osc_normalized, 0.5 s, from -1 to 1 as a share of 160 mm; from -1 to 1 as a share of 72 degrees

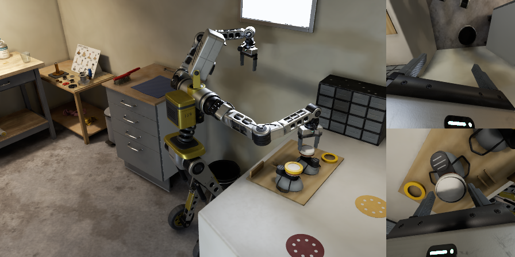R 365 -561 134, 0 0 -100, -96 30 0, 79. L 444 47 372, 0 0 -100, 0 100 0, 110. Base. Camera -898 -1607 1160, 43 75 -50, 86 -51 -4

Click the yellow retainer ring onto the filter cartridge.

[0.258, -0.042, 0.141, -0.031, 0.009, 0.094, -0.59, 0.000, 0.000, 0.000, 0.000, 0.000, 0.000, -1.00, 0.000, 0.000, 0.000]
